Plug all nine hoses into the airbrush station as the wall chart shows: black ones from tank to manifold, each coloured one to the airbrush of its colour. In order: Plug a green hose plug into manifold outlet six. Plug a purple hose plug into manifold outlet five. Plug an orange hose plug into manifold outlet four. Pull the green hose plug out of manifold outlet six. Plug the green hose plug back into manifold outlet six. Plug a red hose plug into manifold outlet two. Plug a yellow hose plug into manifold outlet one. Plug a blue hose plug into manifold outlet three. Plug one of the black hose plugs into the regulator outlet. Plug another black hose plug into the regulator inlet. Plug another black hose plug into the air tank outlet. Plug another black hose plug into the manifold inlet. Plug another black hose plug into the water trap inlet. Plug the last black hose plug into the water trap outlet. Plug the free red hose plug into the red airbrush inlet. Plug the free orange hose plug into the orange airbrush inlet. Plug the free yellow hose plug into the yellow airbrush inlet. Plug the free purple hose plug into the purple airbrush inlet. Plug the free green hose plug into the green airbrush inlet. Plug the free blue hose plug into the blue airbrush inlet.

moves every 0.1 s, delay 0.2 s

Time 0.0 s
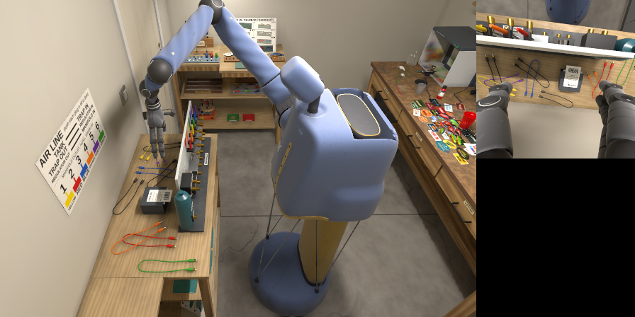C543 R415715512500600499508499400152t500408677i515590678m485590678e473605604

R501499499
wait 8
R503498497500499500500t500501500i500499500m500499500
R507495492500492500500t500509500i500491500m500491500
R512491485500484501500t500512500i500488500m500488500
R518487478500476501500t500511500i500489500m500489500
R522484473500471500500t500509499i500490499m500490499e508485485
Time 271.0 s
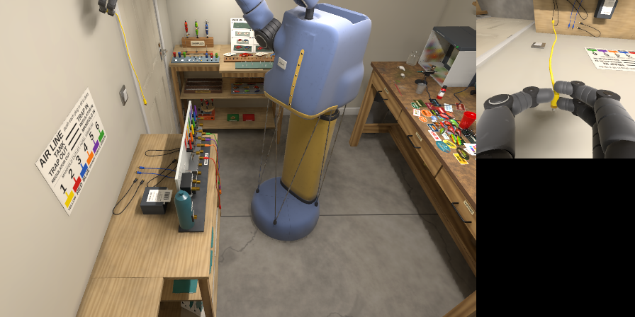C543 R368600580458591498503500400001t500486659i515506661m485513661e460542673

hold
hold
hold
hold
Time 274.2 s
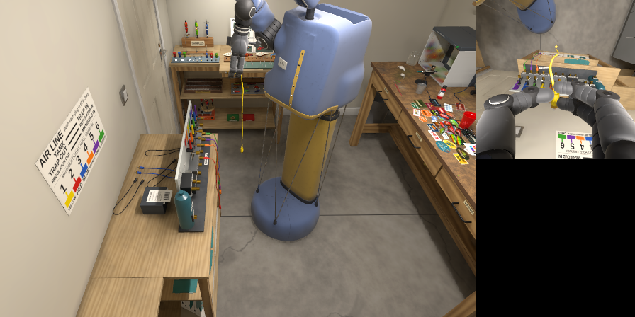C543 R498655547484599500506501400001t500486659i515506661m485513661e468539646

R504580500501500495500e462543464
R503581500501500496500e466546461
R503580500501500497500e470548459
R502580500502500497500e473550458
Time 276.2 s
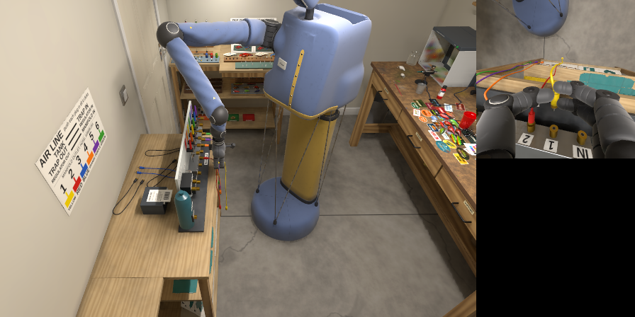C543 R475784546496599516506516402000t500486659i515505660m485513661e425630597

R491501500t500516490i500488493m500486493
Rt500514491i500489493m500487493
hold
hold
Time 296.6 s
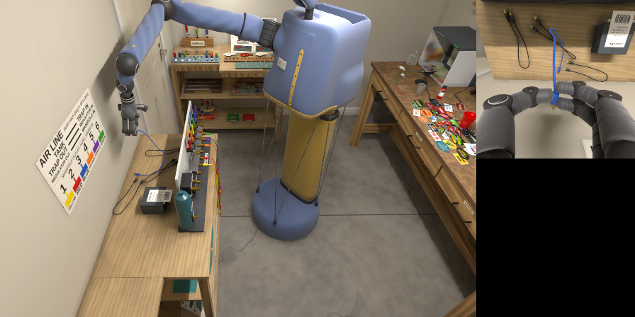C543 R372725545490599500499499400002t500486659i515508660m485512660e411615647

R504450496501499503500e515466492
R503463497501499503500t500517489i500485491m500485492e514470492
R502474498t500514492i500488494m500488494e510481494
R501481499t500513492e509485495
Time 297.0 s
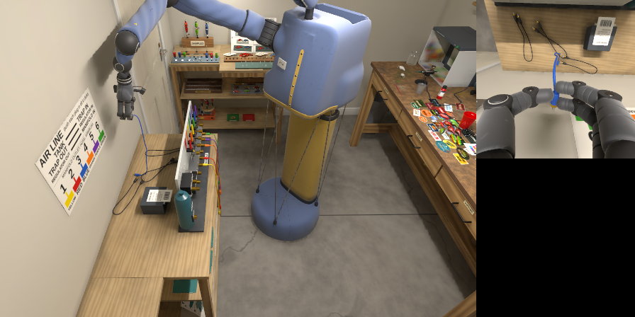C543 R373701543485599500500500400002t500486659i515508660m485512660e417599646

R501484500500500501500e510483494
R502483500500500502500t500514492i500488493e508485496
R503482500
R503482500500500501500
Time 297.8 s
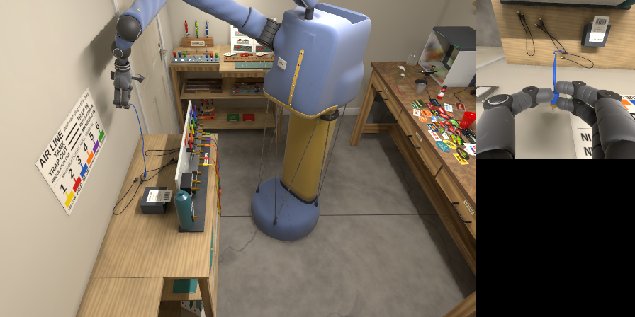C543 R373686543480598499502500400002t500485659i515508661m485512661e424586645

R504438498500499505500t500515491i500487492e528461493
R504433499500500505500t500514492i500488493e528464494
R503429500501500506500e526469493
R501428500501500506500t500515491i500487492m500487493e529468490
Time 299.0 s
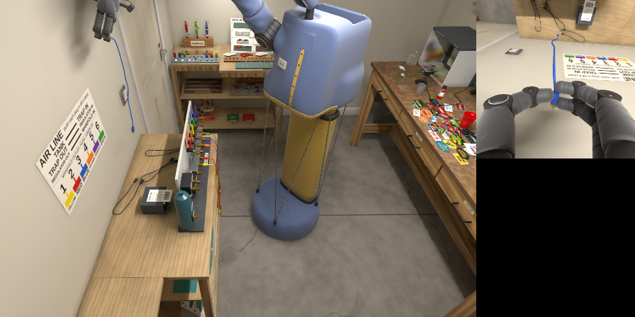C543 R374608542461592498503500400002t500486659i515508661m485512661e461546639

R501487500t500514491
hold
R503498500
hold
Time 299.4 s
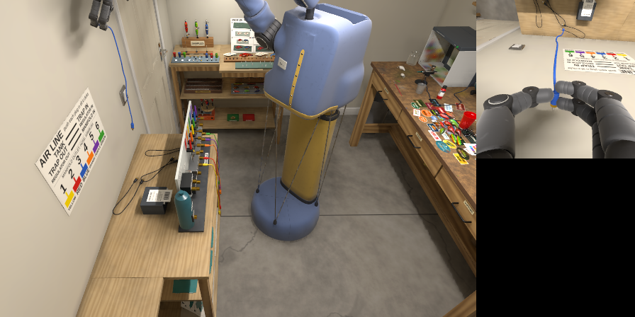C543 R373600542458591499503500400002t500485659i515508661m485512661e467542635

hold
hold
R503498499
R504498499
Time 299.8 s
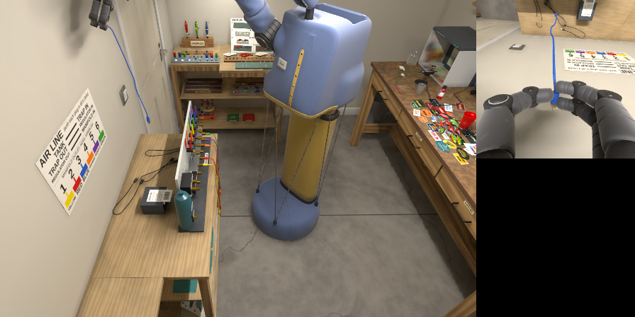C543 R374600542458591499503500400002t500485659i515508661m485512661e468542635

R504498499
hold
hold
hold
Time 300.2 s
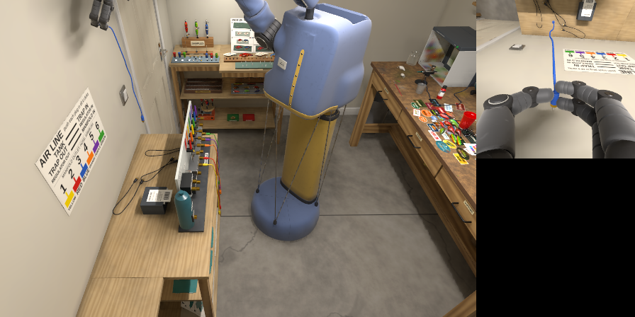C543 R374600542458591499503501400002t500485659i515508661m485512661e468542635

hold
hold
hold
hold
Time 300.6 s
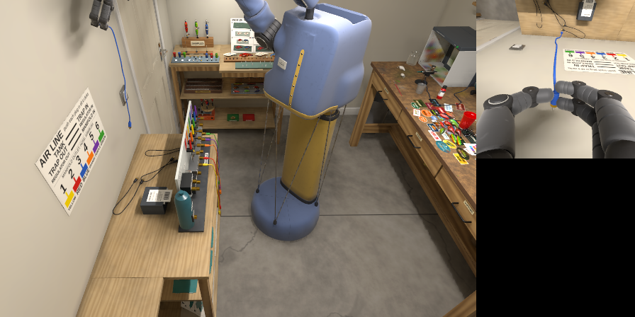C543 R374600542458591499503501400002t500485659i515508661m485512661e468542635

hold
hold
hold
hold
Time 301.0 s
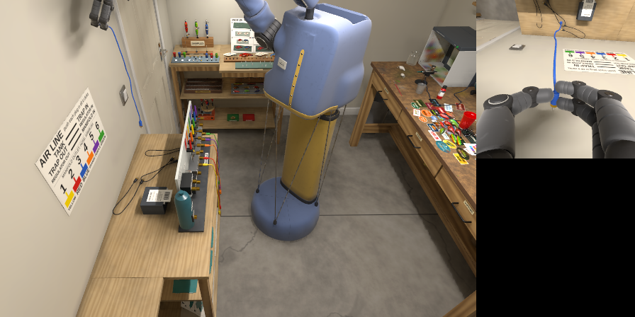C543 R374600542458591499503501400002t500485659i515508661m485512661e468542635

hold
hold
hold
hold
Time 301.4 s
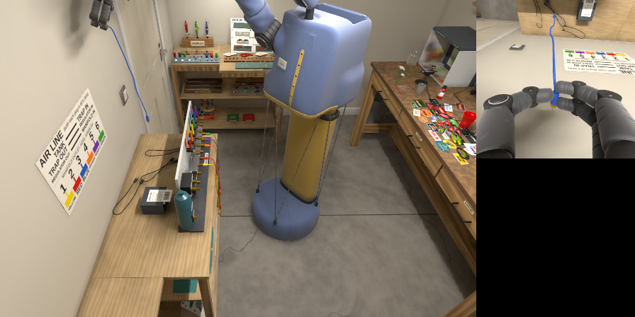C543 R374600542458591499503501400002t500485659i515508661m485512661e468542635

hold
hold
hold
hold
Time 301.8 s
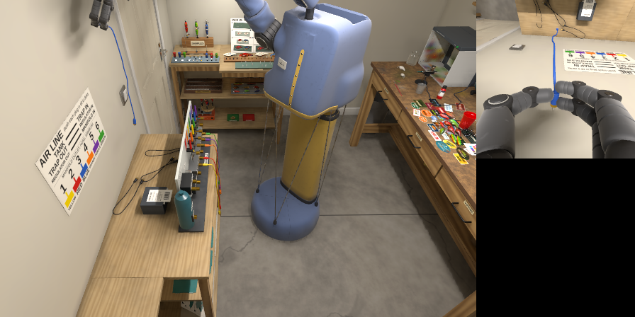C543 R374600542458591499503501400002t500485659i515508661m485512661e468542635

hold
hold
hold
hold
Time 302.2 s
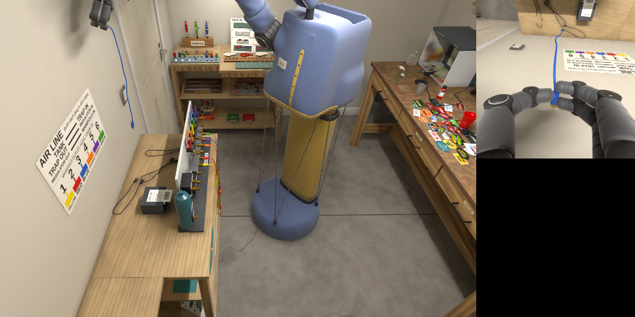C543 R374600542458591499503501400002t500485659i515508661m485512661e468542635

hold
hold
hold
hold
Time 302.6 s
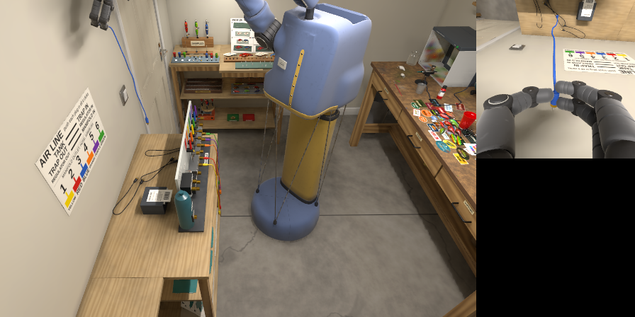C543 R374600542458591499503501400002t500485659i515508661m485512661e468542635

hold
hold
hold
hold
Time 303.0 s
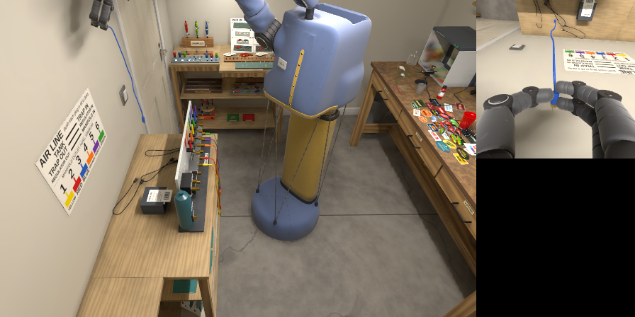C543 R374600542458591499503501400002t500485659i515508661m485512661e468542635

hold
hold
hold
hold
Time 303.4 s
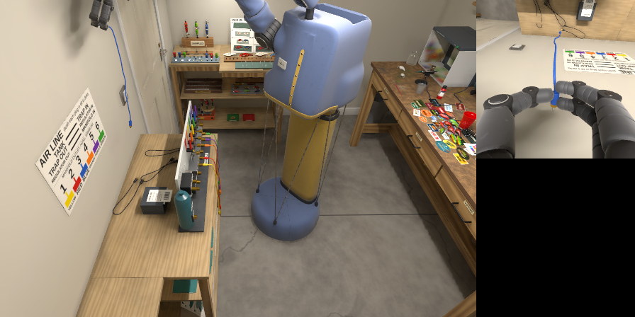C543 R374600542458591499503501400002t500485659i515508661m485512661e468542635

hold
hold
hold
hold
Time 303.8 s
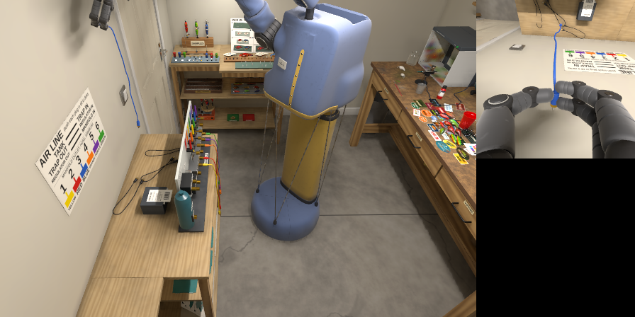C543 R374600542458591499503501400002t500485659i515508661m485512661e468542635

hold
hold
hold
hold
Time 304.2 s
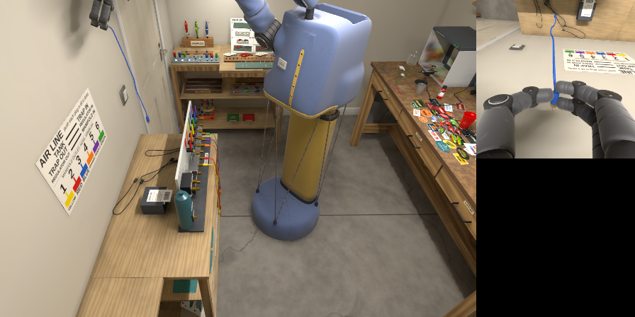C543 R374600542458591499503501400002t500485659i515508661m485512661e468542635

hold
hold
hold
hold
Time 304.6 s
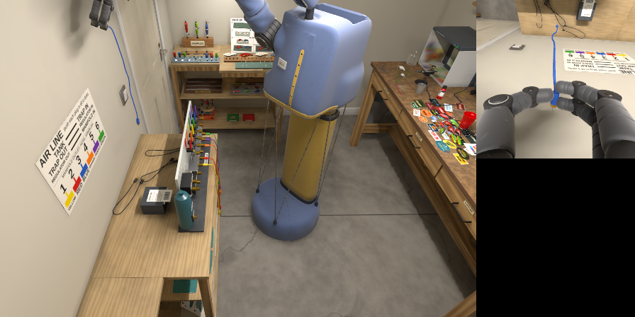C543 R374600542458591499503501400002t500485659i515508661m485512661e468542635

hold
hold
hold
hold
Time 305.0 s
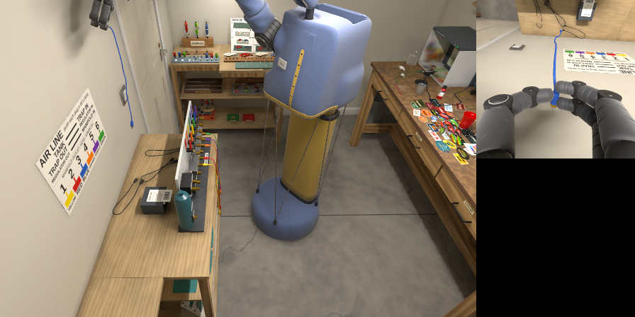C543 R374600542458591499503501400002t500485659i515508661m485512661e468542635

hold
hold
hold
hold
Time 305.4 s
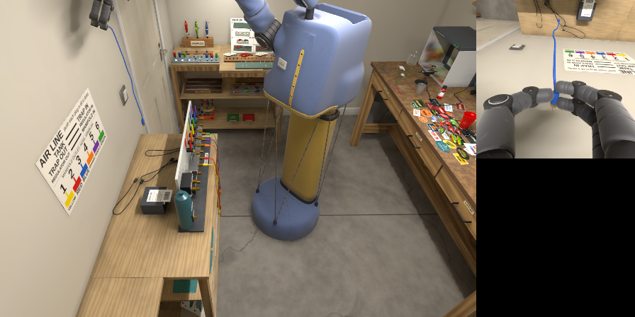C543 R374600542458591499503501400002t500485659i515508661m485512661e468542635

R508499501499499501500
R515500503
R523499506
R530500507500500499500
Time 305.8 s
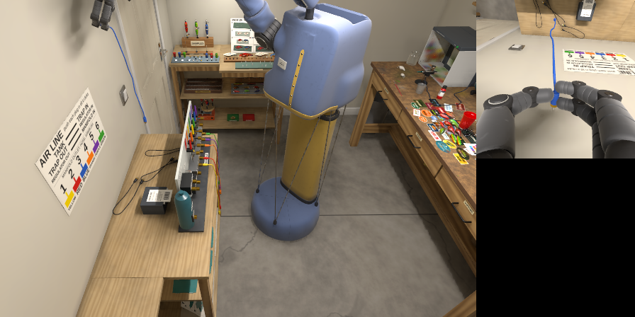C543 R375600542458591499503500400002t500485659i515508661m485512661e468541636

R536501507
R539502508500500498500t500516490i500486492m500487492e506493519
R544503509t500517489i500485491m500485492e509491521
R550503511500500497500t500519487i500483489m500484490e519486521
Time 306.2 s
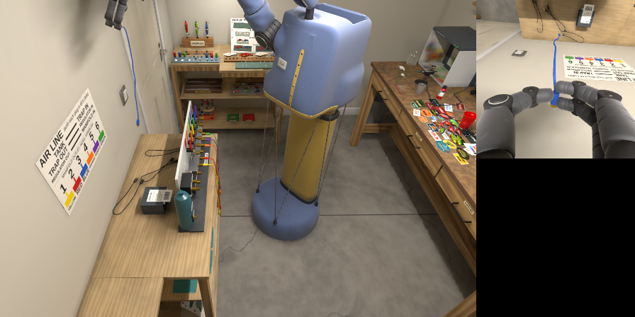C543 R386601545457590498504500400002t500485659i515508661m485512661e469538645

R558504513500499496500e521486523
R565504515500499496500e516490526
R570505515500500496500i500484490e510493528
R574507517500500495500e509494528
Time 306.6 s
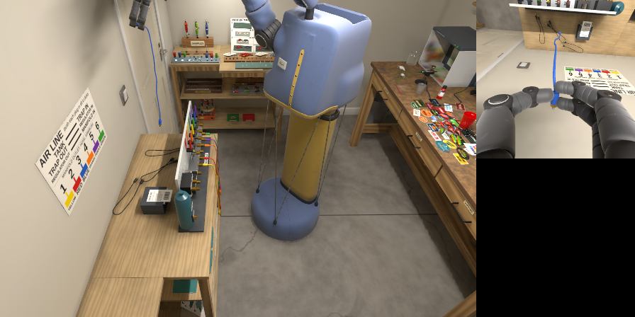C543 R409603551460592498504499400002t500486659i515508661m485512661e477532656

R576509517501499494500e508496527
R577511517501499493500e506498526
R576517516501500493500e501501523
R572524515500500493500e495504521
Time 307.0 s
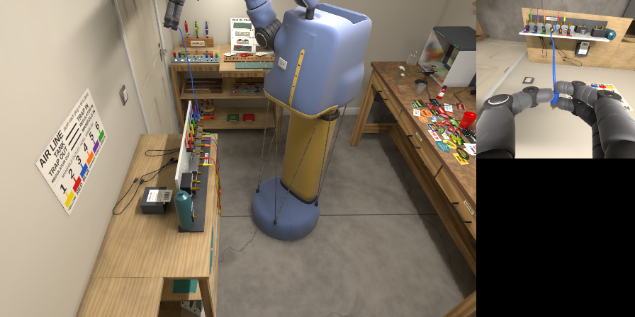C543 R439607560465594497505499400002t500486659i515508661m485512661e482529669

R563532514501499492500e487508516
R554537512501499492500e474514510
R546541510501500492500e466518505
R542546508500500492500e465519502
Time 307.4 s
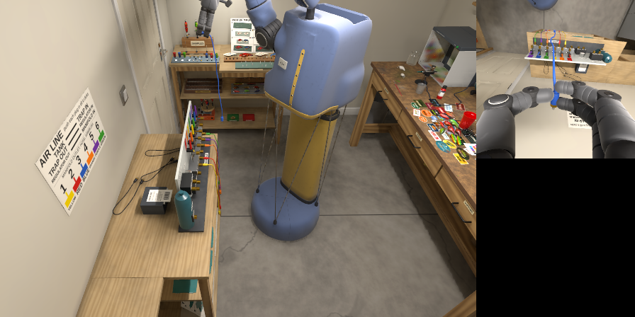C543 R467618567472596498506499400002t500486659i515508661m485512661e482530678

R538551507500499493500e466520498
R536557507500499493500e464522494
R530564506501499493500e461526488
R523570504501500492500e458529481
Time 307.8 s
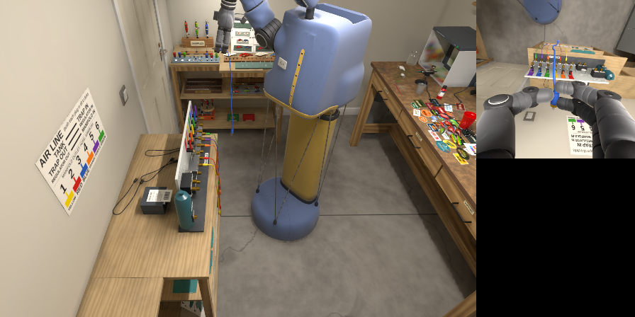C543 R481636571478598498507499400002t500486659i515507661m485512661e470536678

R514575502501500493500e455533476
R507577500500500493500e455536472
R504580500500499494500e456539467
R502579500500499495500e459541463
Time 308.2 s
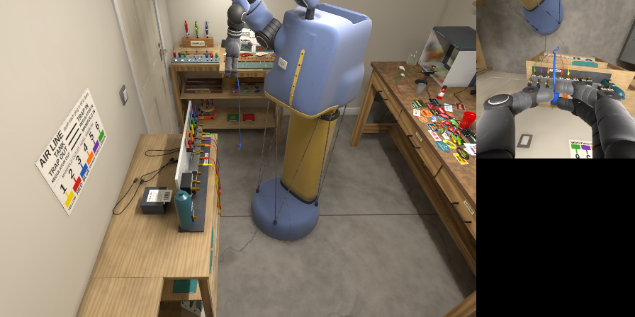C543 R491669573487599500507501400002t500486659i515507661m485512661e456546668

R502580500501500496500e461545459
R502579500501500497500e464548456
R502579500500500498500e466552455
R501580499500500498500e468557456
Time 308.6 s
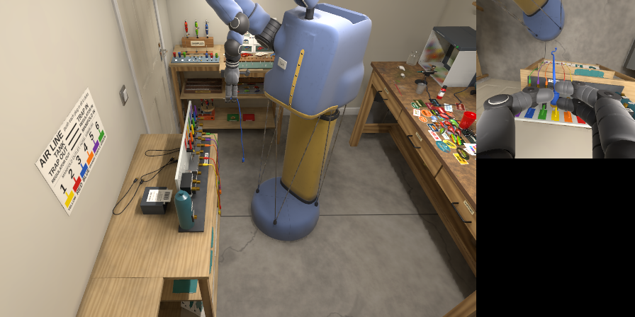C543 R491703573494600502508503400002t500486659i515507661m485512661e441561649

R498580500501500498500e471561458
R494579500e473565463
R488573500500500501500e476561472
R483568501500500501500e479558481
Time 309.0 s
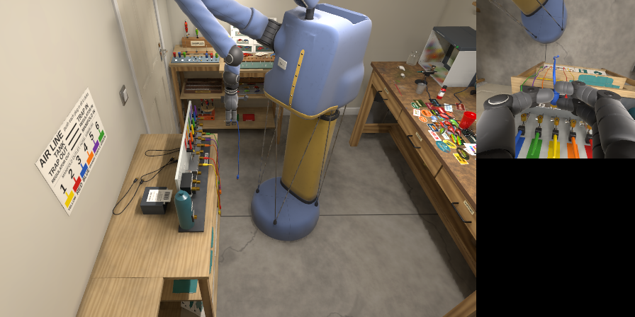C543 R491733573496600504508504400002t500486659i515507661m485512661e429584629

R480559501500500501500e482551490
R480552501e484547496
R482546500500500502500e480554505
R483541499e477564515
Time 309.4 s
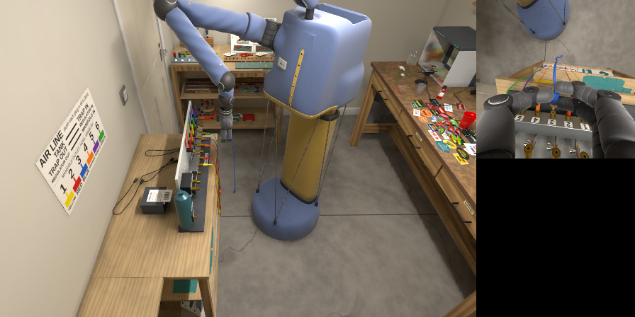C543 R483764573496600506508506400002t500486659i515507661m485512661e422607618

R483536500e477566524
R482531501500499501500e481563527
R482523501e486552527
R482516500500500502500e491533521
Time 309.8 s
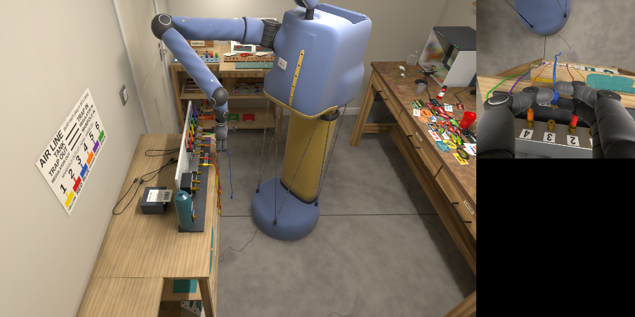C543 R476779572496600506507506400002t500486659i515507661m485512661e413630623

R483509500t500518488m500484491e494514517
R486504500t500516490i500486492m500486492e497503511
R492501500t500514491i500488493m500488493e498501508
hold
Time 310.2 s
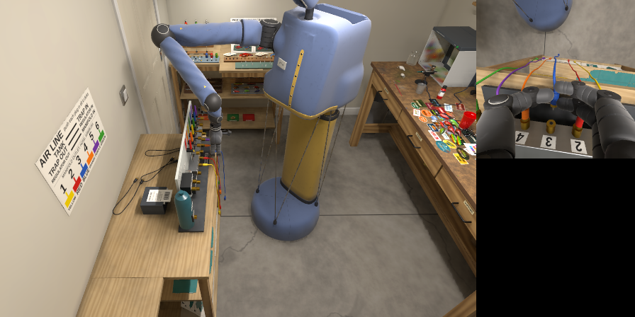C543 R467786572494600506508507401002t500486659i515507661m485512661e409644631

hold
hold
hold
hold
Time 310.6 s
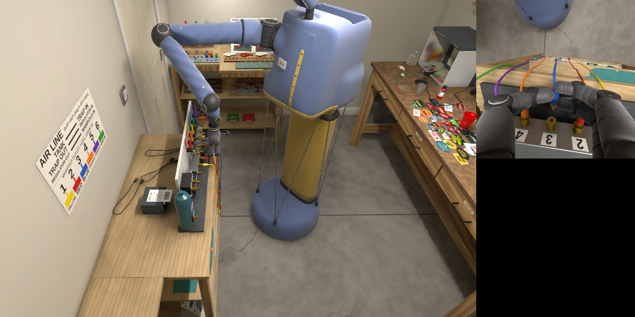C543 R465787572494600506508507401002t500486659i515507661m485512661e408644632

R501499500
R500499500
hold
R501499500
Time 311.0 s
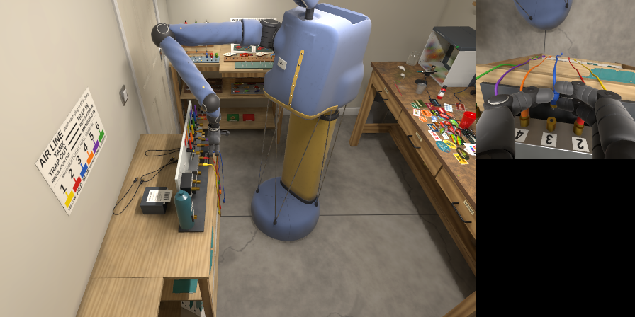C543 R465787572494600506508507401002t500486659i515507661m485512661e408644632

hold
hold
hold
hold
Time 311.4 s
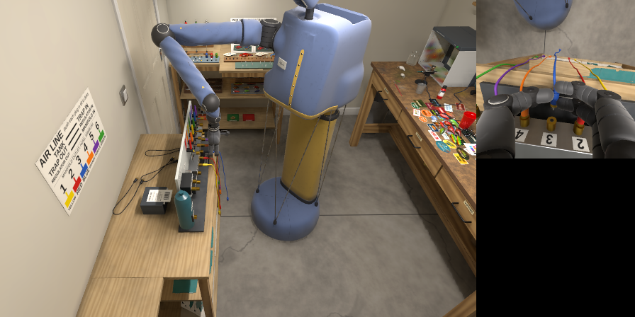C543 R465787572494600506508507401002t500486659i515507661m485512661e408644632

hold
hold
hold
R501499500
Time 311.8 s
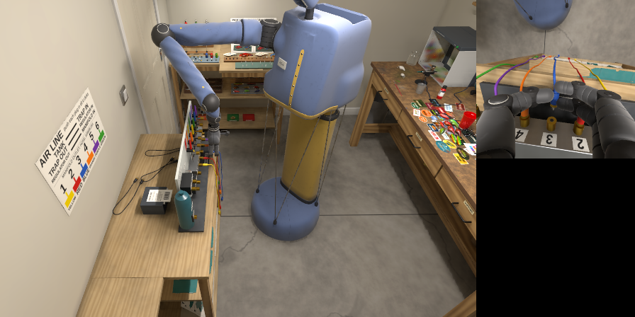C543 R465787572494600506508507401002t500486659i515507661m485512661e408644632

R497498500500501499500
R493497500500502499500
R490497500
R490498500
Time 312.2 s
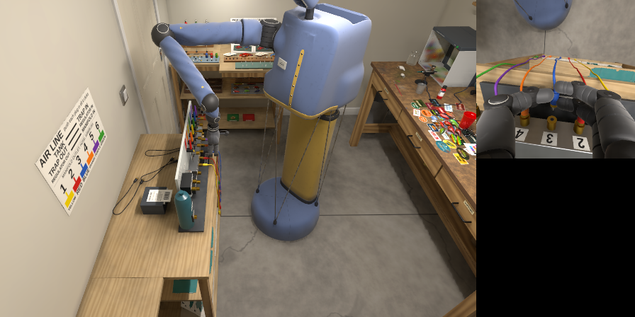C543 R465787572494600506507507400002t500486659i515507661m485512661e408644633

R491498500
R494499500
R496499500497500500500
R498499500495500500500
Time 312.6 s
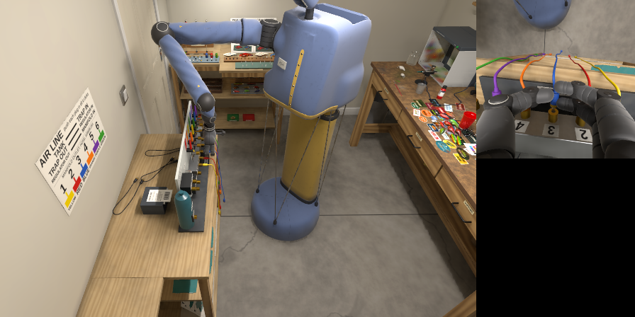C543 R460787572495600506506507400002t500485659i515507661m485512661e407644637

R498499501493500500500t500516490i500487492m500486492
R499499501493500500500t500518489i500486491m500485492
Rt500519487i500484490m500483490
hold
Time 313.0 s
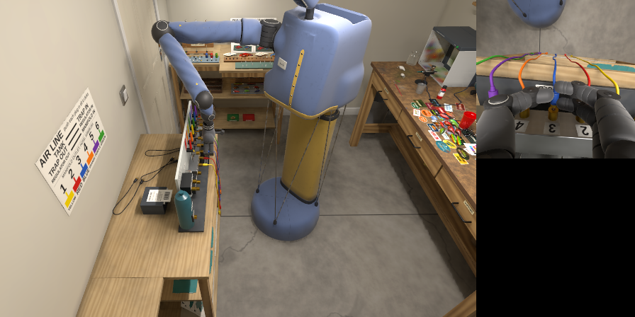C543 R459787572495600499506499400002t500486659i515507661m485512661e406645643

Rt500519487
hold
hold
R500499500499500500500
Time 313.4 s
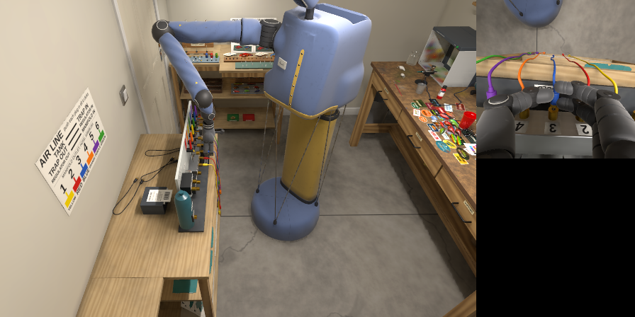C543 R459787572495600497506497400001t500486659i515507661m485512661e405646647

hold
hold
hold
hold
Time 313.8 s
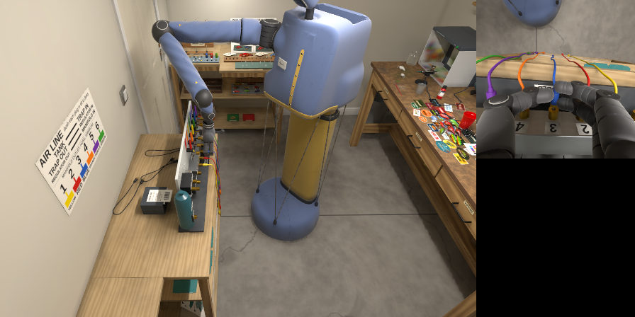C543 R459787572495600496506496400001t500486659i515507661m485513661e405646647

R498498500500502500500
R495498500501503500500
R493499500503502500500
R493499500506500500500
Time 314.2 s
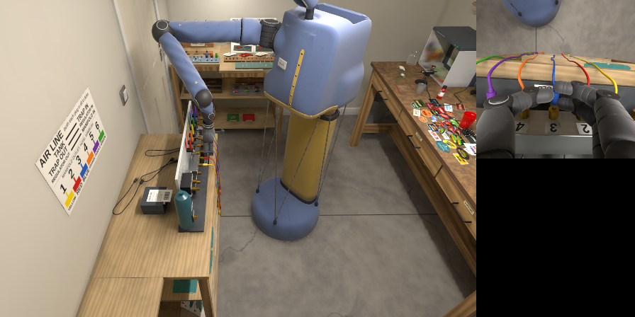C543 R458786572495600496505496400001t500486659i515506661m485513661e405646648

R494499499507500501500e503494481
R496499499507500501500e503495481
R497499500501500501500e500500500
R497499501496500501500e497503517
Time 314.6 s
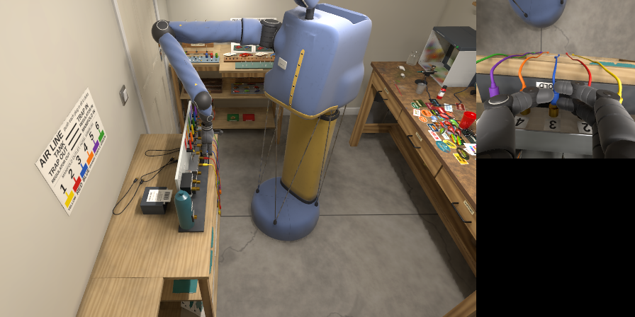C543 R457786572495600503504504400001t500486659i515506661m485512661e406644642

Re498501516
R497499500499501500500
R497499499
hold
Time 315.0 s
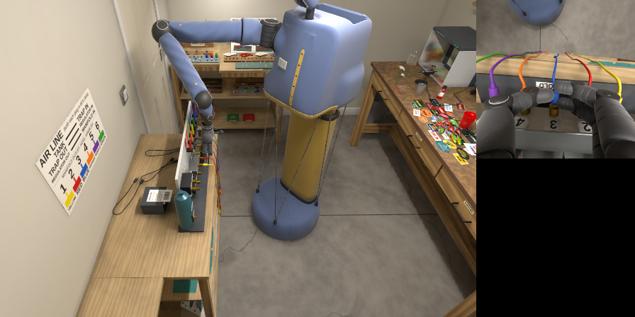C543 R457786572495600501505501400001t500486659i515506661m485513661e406644643

hold
hold
hold
hold
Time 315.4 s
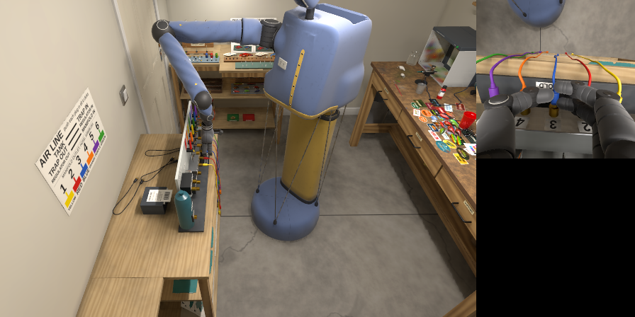C543 R457786572495600501504502400001t500486659i515506661m485513661e406644643

hold
hold
hold
hold
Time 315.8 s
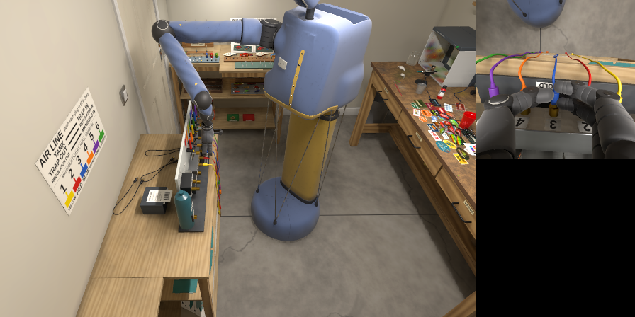C543 R457786572495600501504501400001t500486659i515506661m485513661e406644643

hold
hold
hold
hold
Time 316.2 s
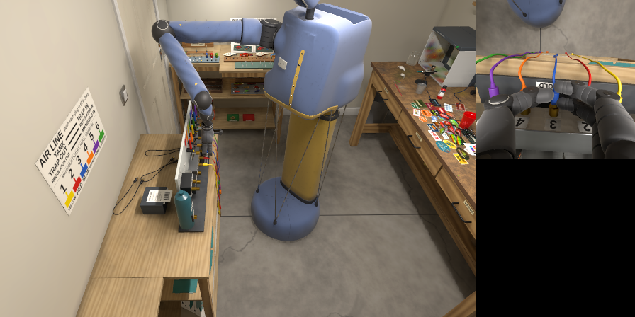C543 R457786572495600501504501400001t500486659i515506661m485513661e406644643

hold
hold
hold
hold
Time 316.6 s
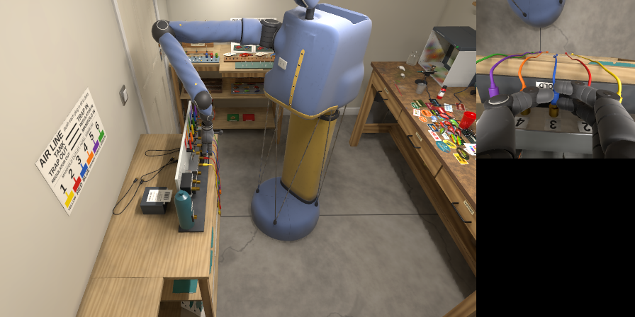C543 R457786572495600501504501400001t500486659i515506661m485513661e406644643

hold
hold
hold
hold
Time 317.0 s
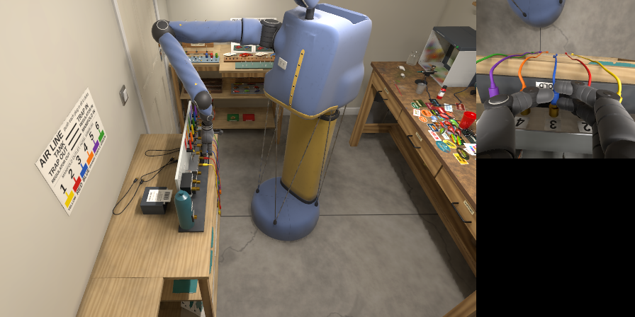C543 R457786572495600501504501400001t500486659i515506661m485513661e406644643

hold
hold
hold
hold
